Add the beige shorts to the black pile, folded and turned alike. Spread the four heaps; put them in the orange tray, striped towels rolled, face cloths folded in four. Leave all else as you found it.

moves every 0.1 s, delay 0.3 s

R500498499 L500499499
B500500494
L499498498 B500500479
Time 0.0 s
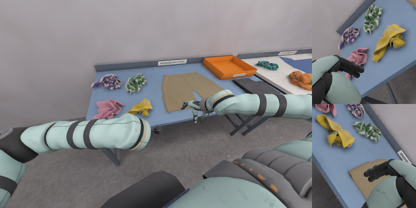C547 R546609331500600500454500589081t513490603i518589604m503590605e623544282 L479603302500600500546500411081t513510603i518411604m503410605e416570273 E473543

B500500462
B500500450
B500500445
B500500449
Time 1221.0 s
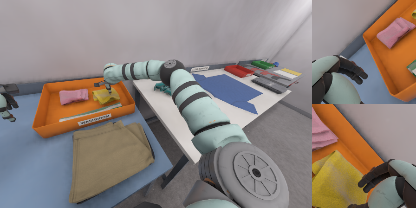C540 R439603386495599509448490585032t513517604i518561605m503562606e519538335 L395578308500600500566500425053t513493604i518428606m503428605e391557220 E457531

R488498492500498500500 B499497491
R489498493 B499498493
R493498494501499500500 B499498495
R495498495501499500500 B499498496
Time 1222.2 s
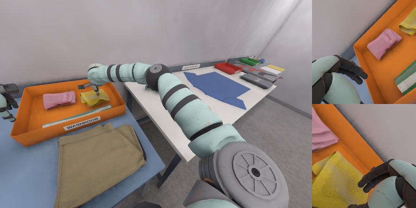C540 R424603379494599509443490581032t513517604i518561605m503562606e509542331 L395578308500600500566500425053t513493604i518428606m503428605e392557221 E457531

R474498472500496500500 B506487481
R475498472500496500500 B506487480
R477498472500496501500 B505488481
R480498474500497501500 B505489483
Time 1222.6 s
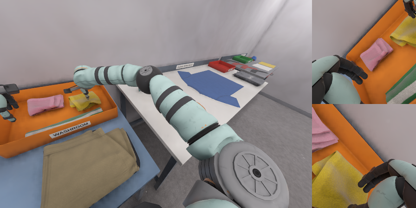C540 R413603368494599508438490578032t513517604i518561605m503562606e500543325 L395578308500600500566500425053t513493604i518428606m503428605e391557220 E457531

R484498478501497500500 B504491486
R487498483 B503493489
R492498488500499500500 B502496493
hold
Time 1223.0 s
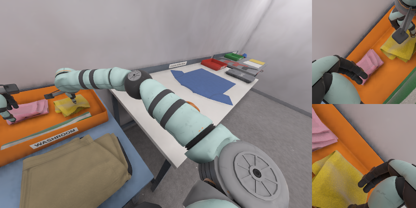C540 R403603357493599508434490575032t513517604i518561605m503562606e493545319 L395578308500600500566500425053t513493604i518428606m503428605e391557220 E457531

hold
hold
hold
hold
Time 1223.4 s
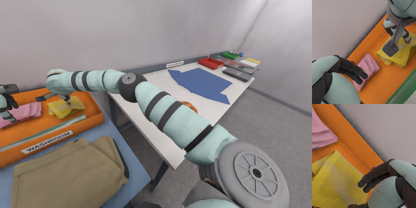C540 R400603354493599508433490574032t513517604i518561605m503562606e490546317 L395578308500600500566500425053t513493604i518428606m503428605e392557221 E457531

hold
hold
hold
R502497499 L501500499
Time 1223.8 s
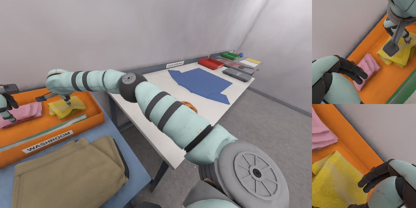C540 R400603354493599508433490574032t513517604i518561605m503562606e490546317 L395578308500600500566500425053t513493604i518428606m503428605e392557222 E457531

R502496499e499503502 L501505500e498504502
Re500504506 L501510500e496507502
R502498499e501506509 L500514500e494512503
Re502506510 L500515500e494513503
Re501508509 L501514499e493514503
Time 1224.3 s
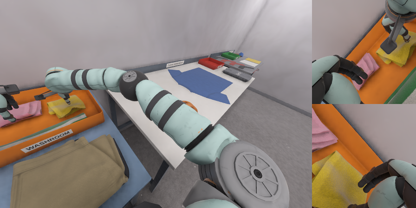C541 R401601353493599508433490574032t513517604i518561605m503562606e491544317 L396579308500600500566500425053t513493604i518428606m503428605e392556221 E457531

R502497499e500508508 L502512499e493512504
R502498499e499509507 L502510499e494509503
R501499499e498509505 L502506499e495505502
Re498507502 L502501498e497500501
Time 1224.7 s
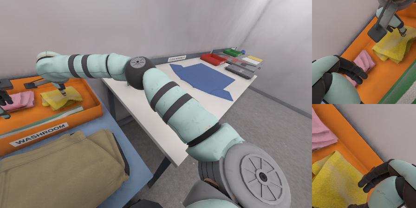C542 R405592349493599508434489574032t513517604i518561605m503562606e497536317 L400577304500600500565500424053t513493604i518428606m503428605e393552217 E457531

L502497498e500498501
Le501498501
hold
hold
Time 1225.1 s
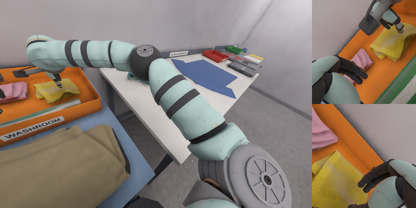C543 R408585347493599508434490574032t513517604i518561605m503562606e501532317 L403573301500600500565500424053t513493604i518428606m503428605e393547215 E457531

hold
E507500
E528497
E561492
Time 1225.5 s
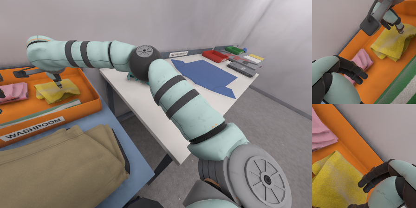C543 R408586347493599508434490574032t513517604i518561605m503562606e500532318 L403573301500600500565500424053t513493604i518428606m503428605e392546215 E457531

E593487
E614485
E618484
E605486
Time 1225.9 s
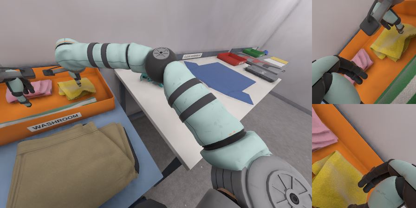C544 R427585360495599509446490584032t513517604i518561605m503562606e514532316 L415573315500600500553500415053t513493604i518428606m503428605e392546232 E466530

R501498498 E577490
hold
hold
hold
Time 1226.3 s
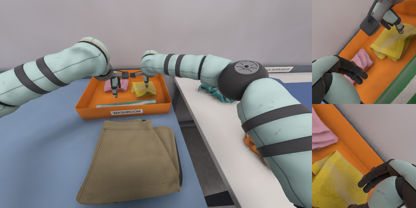C544 R496586377499599510490490599032t513517604i518561605m503562606e553532299 L465573343500600500508500400053t513493604i518428606m503428605e406546280 E494527

hold
hold
hold
hold
R502500500500497500500t500505500i500495500m500494500 L503502511502504500500t500494501i500504500m500505500
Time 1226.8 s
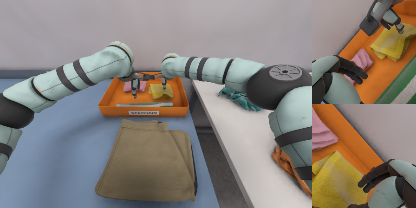C543 R511586377500599510500490599032t513517604i518561605m503562606e560532293 L476573346500600500498500400053t513493604i518428606m503428605e411546289 E500526

R503502503500495500500 L506506523505507499500
R504503505500494500500i500495500m500494500 L508509527506508499500t500494500i500504500m500505500
R504502504500493500500t500504500i500497500 L507509527506509499500t500496500i500504500m500505500
R504502503499494500500t500507499i500495499m500497499 L507507527506509499500t500497499m500502499
R503502503499494500500t500501500i500499500m500499500 L507508527507508498500t501486498i500510499m500506499
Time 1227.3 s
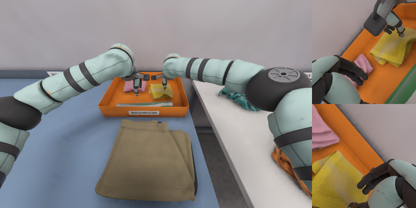C543 R511587378500599510495490599024t513520604i518557605m504557606e561534293 L478575353501600504491504400045t513489605i518431606m503432605e413549290 E500526

R503502503500494500500t500504499i500497499m500498499 L507508527507508498500t500499500i500502500m500501500
R504503504500494501500t500499500i500501500m500501500 L507508527506509499500t501490499i500508499m500505500
R504502504500493501500 L507508527506509499500t499506500i500497500m500499500
R503502503500494500500 L507508526507508499500t500505500m500499500
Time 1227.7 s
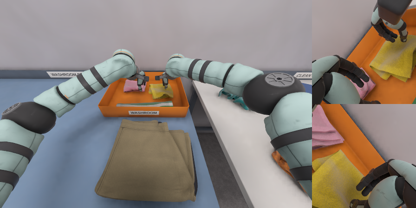C543 R513588380499600509485491598017t513525604i518553605m504554605e562537294 L481580366504599512478512403031t513481604i518438605m503436605e418555291 E500526

R502503502500496500500 L507509520506505498500
R501504500500497500500 L506509514505503498500
R501504499500498500500 L506509512505502498500
R501503499500498500500 L507509511504502498500
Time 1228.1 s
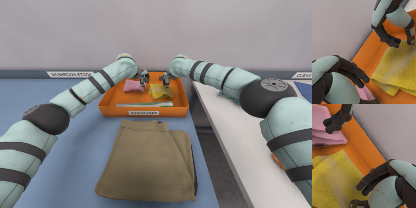C544 R514590383498600508476491597018t513524604i518554605m504555605e562540294 L484584378507598519467520408034t513483604i518437605m503437605e425559292 E500526

R501504500 L507509511504502499500
R501504500499499500500 L506509511504502499500
R501504499499498500500 L506509511504502499500
R501504499500498500500 L506509511504502498500
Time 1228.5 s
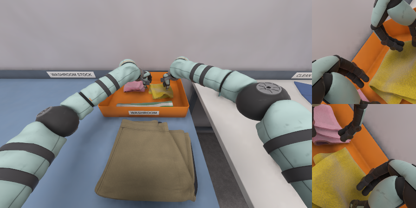C544 R514592384497600508473492596018t513524604i518554605m504555605e561543295 L487589385510597524464526410037t513485604i518436605m503436605e431561293 E500526

R502503499500498499500 L506509511504502498500
R501503499 L506508510504502499500
R501502499 L503504504
L500500499
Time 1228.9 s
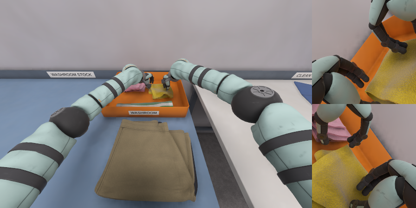C544 R515595385498600507470493595018t513524604i518554605m504555605e560546295 L490594391513595528462531413037t513485604i518436605m503436605e438563294 E500526

hold
L500498496
hold
L500498496
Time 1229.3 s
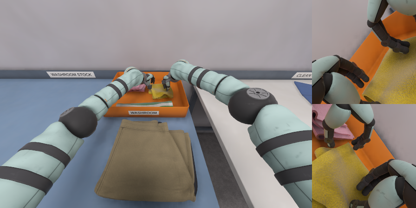C544 R515596385498600506469493595018t513524604i518554605m504555605e558547295 L491596394514594531461534414037t513485604i518436605m503436605e444563294 E500526

R501498496
R502498495
hold
hold
hold
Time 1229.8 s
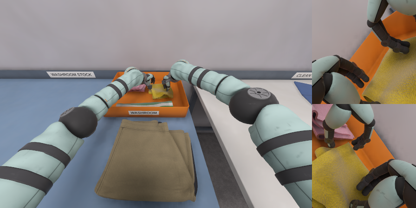C544 R515596385498600506469493595018t513524604i518554605m504555605e559547295 L491596394514594531461534414037t513485604i518436605m503436605e444563294 E500526

R500500497 L499500496502500499500t500504500i500496500m500496500
R500502497 L499501496504500498500m500495500
R500503497 L499502496504500498500t500504500
R500503497 L499503495504500498500
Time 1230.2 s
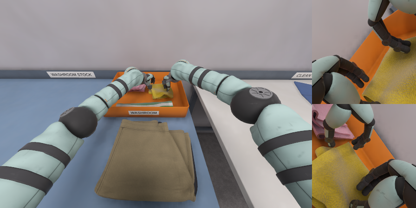C544 R515596385498600506469493595018t513524604i518554605m504555605e559547295 L491596394514594531461534415037t513485604i518436605m503436605e444563294 E500526

R501503497 L499502495504500498500
R501503497 L499502496504500498500
R500503497 L499503496
R500503497t500502500i500499500m500499500 L500504496
